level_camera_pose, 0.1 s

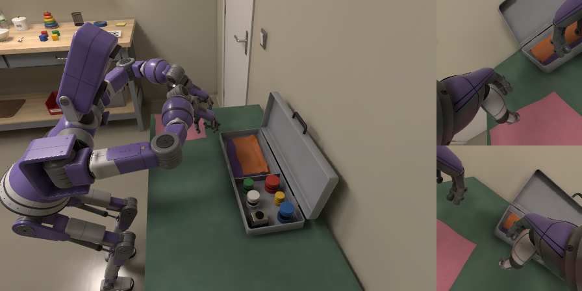R -53 719 973, 2 100 1, 99 -2 17, 52, tips 15 13 124, 24 80 125, 6 80 125, -10 40 66. L -83 721 1141, 2 100 0, -98 3 -17, 52, tips 15 -13 124, 24 -80 125, 6 -80 125, -10 -40 66. Base. Camera 1613, 0 64 77, 100 0 0
R487680493502600501599498517052t500500500i500500500m500500500r500500500 L479680535502600500402503483052t500500500i500500500m500500500r500500500 B500500500

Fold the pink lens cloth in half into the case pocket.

R478681500502600500599498517052i500501500 L471682542501600500401501483052
